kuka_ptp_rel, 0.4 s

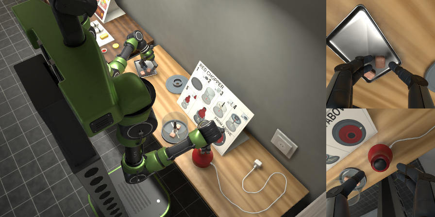R joints 16 -13 128 39 -101 117, 385 -236 968, 0 0 -100, -50 -87 0, 71, tips 0 -45 146, 12 44 147, -12 44 147. L joints 36 13 78 40 -94 87, 493 431 837, 0 0 -100, 51 -86 0, 35, tips 0 27 145, 12 -25 147, -12 -26 146. Torso joints 709. Base. Camera -108 -711 2217, 30 49 -82, 83 -56 -4

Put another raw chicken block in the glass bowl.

R: GRIP(71.8)
L: PTP_REL {A1 0.05, A2 0.26, A3 -1.29, A4 -0.02, A5 0.76, A6 -0.69}
L: GRIP(20.3)
L: SET_thumb({thumb_x 0.0, thumb_y -5.8, thumb_z 0.0})
L: SET_index({index_x 0.0, index_y 5.5, index_z 0.0})
L: SET_middle({middle_x 0.0, middle_y 5.4, middle_z 0.0})
